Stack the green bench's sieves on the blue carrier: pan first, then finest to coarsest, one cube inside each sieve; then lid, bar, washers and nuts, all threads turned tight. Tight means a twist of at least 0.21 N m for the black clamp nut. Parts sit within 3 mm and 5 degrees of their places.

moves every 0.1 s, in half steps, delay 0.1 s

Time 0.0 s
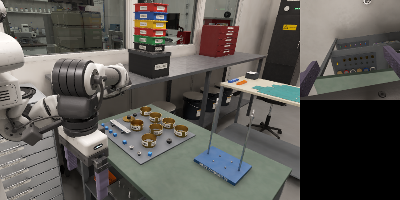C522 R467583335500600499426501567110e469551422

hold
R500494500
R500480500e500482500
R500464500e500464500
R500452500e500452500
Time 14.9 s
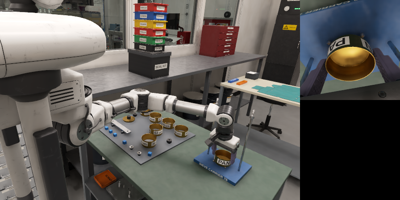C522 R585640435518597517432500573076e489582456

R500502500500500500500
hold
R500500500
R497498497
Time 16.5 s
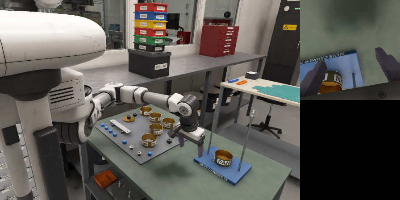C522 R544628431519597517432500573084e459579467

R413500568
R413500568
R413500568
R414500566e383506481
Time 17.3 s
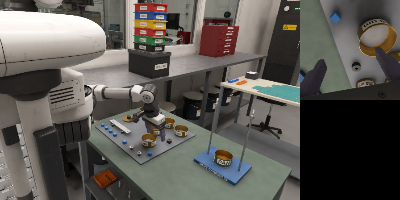C522 R508628459519597517432500573084e411582463

R454516542
R476522524500500500500
R491516511
hold
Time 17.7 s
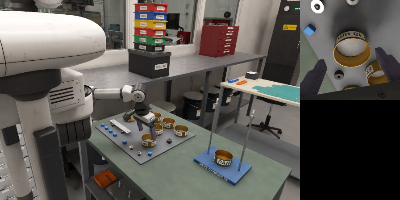C522 R499631467519597517432500573084e398583457

hold
hold
R506514503
R510530508e507522502
R511540509
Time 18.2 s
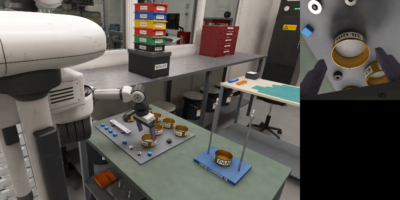C522 R499632467519597517432500573084e398583457

R508540509
R507534507
R504524504501500499500
R503514503
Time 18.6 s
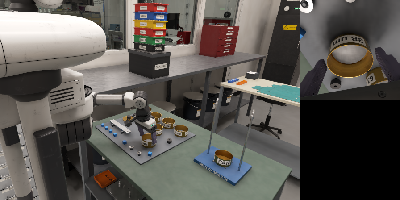C522 R501640469518597517432500573084e400588457

R501504501
hold
hold
R500500500500500500483
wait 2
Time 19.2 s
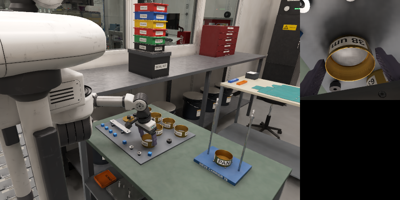C522 R501642469519597518432500573084e400589457

hold
hold
hold
R500486500
R500462500
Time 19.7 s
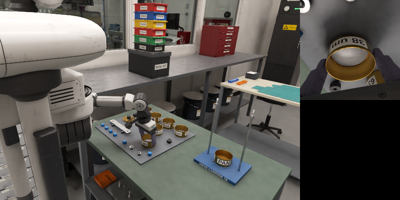C522 R501642469519597518432500573076e400589457

R503442497
R507436493e512470511
R522446486e528480516
R540464472
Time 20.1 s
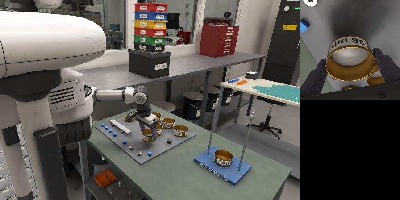C522 R502632469519597518432500573076e401583459

R559480461
R575490449
R587492441
R590492438e610492527
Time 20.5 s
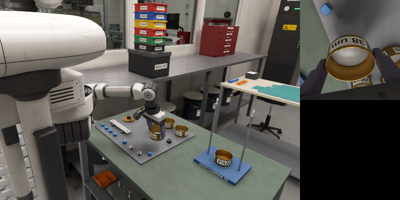C522 R513626461519597518432500573076e414580464

R590492438e617494519
R590492438e616494512
R591492440e614488504
R589494441e611492497
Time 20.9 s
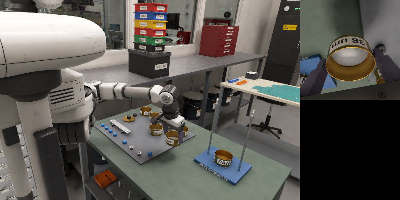C522 R532625448519597517432500573076e437578469

R589494441e610494490
R592494444e609492483
R596496445501500499500e607494476
R597498450
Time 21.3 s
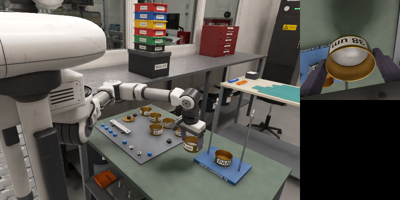C522 R551624436518597517432500573076e461577467

R594500458
R591500475
R582498499
R570498523
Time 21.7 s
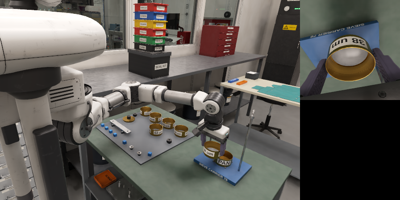C522 R571624428518597518432499573076e481575460

R555502537
R541506536
R524512524
R511516512
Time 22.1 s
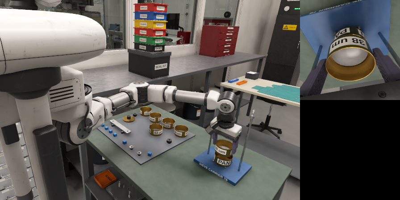C522 R583625433518597517432500573076e489574456

R504514504
R501508501
hold
hold
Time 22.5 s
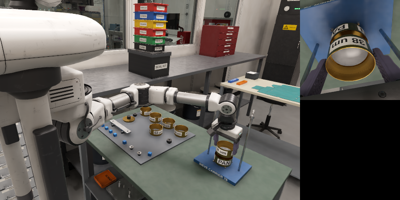C522 R585627435519597518432500573076e489575456

hold
R499502501
R500506500
R500510500
R500512500
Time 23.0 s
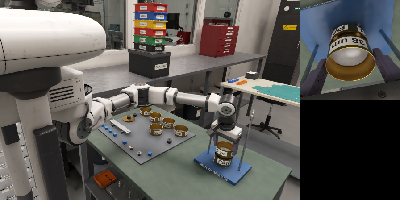C522 R585628435519597518432500573076e489576456

R500512500
R500510500
R500510500
R500508500
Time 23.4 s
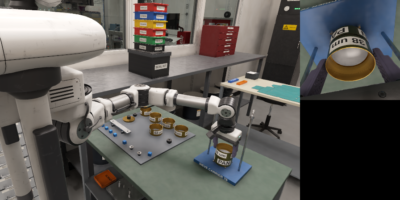C522 R585631435518597518432499573076e489577456

hold
hold
R500502500500500500510
R500502500500500500508
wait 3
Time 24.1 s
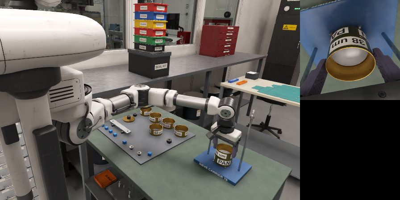C522 R585631435519597518432500573080e489577456

hold
R496498496
R481492482
R463488468
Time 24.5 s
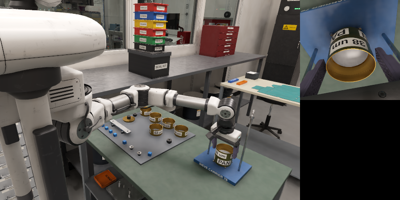C522 R584631434519597518432500573084e489577456

R444490456
R432494454
R418498466e452504524
R406500485e435510529
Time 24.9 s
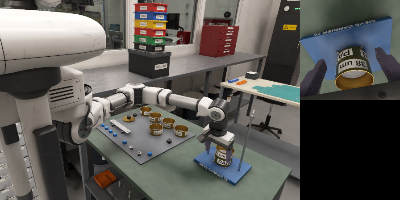C522 R572629425519596518432500573084e484576459

R396502507500502503500e419512533
R393502524
R392502536
R395500541499500501500
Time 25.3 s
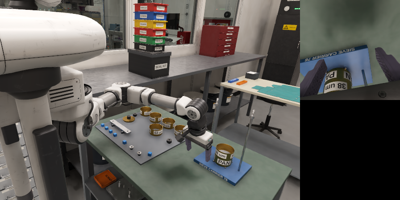C522 R551629427519596518433500574084e468578465

R397502544499502501500
R397502547e375508508
R398500549e373508499
R401500549e370506490
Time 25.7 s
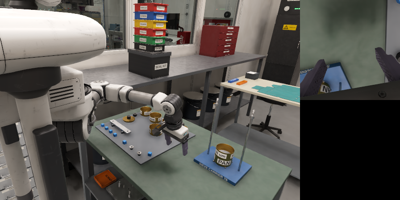C522 R530629436520597517434500575084e442578469

R401500549499502501500e368502479
R401500549e371502468
R400502547e368502458
R400502547e377502447
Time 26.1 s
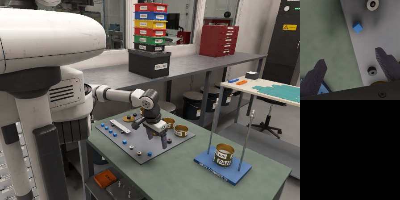C522 R509629446520597517434500575084e415579465

R401500549e380502439
R403500547500502500500
R401500549
R403500547
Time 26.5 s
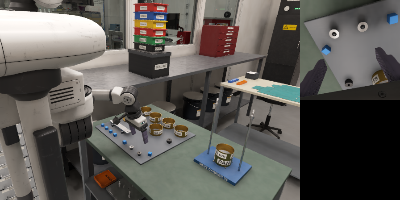C522 R488629456520597517435500576084e389580452

R407504546
R421510541500502500500e437512427
R449518530
R476520519
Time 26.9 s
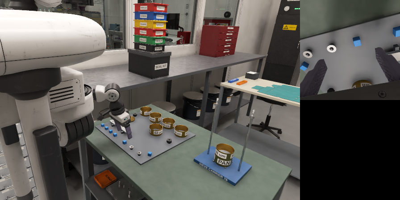C522 R470631465520596517436500577084e372581435

R492514510
hold
hold
R503512503500498500460
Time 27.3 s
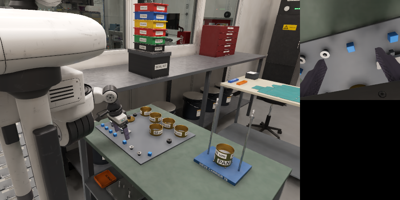C522 R468633467520597517436500577084e370583432

R504524507500496500460
R505532509500496500460
R505534506500496500460
R507534507500498500461
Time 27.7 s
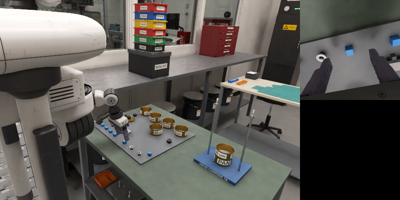C522 R469638468520597517434500575057e370584432

R507534507
R505530506
R504524504
R503514500
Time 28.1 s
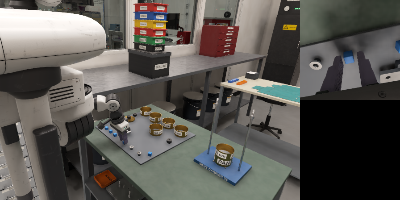C522 R470645469519597517434500575025e372587433

hold
R500500500
hold
hold
hold
R500500500500500500486
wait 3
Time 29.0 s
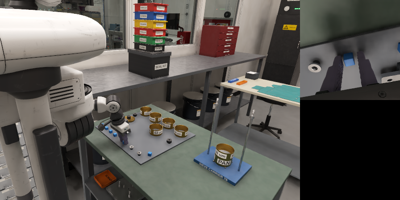C522 R470646469519597517434500575025e372588434

hold
hold
R500484500e501498501
R500458500e501486504
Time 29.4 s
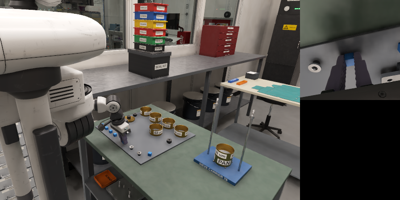C522 R470646469519597517434500575015e372588434

R506440497e504476510
R516438494
R536452483
R562470473
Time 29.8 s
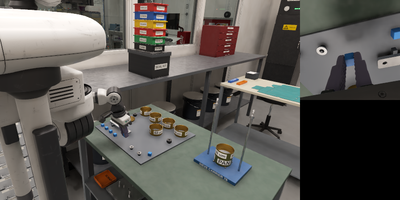C522 R472634469519597517434500575015e373584436

R584482465501500501500
R597486458
R603486453e606494579
R606486453e614500572
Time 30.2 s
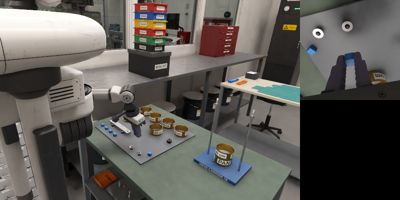C522 R490630461519597518434499575015e387580450

R606488453
R606488453500498500500
R606488453
R607486455
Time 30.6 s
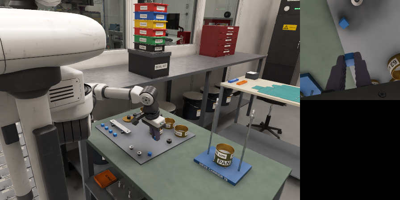C522 R513627451518597517433499574015e412579464

R607486455500500497500e628492522
R606486453e628494511
R604486454e623494502
R607486455e625492492
